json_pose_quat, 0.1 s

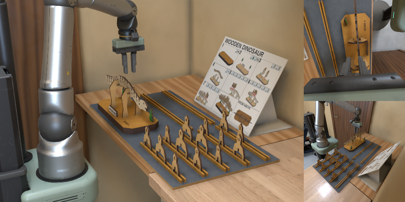R 392 263 207, 0 0 -100, -100 0 0, 20. Base. Camera -283 -1441 750, 38 86 -34, 91 -42 -3
{"arm": {"position": [0.392, 0.263, 0.207], "rotation": [0.001, -0.706, 0.708, 0.000], "gripper": 0.020}, "base": [0.000, 0.000, 0.000]}

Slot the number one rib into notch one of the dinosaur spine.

{"arm": {"position": [0.421, 0.225, 0.207], "rotation": [0.000, -0.706, 0.708, 0.000], "gripper": 0.030}}
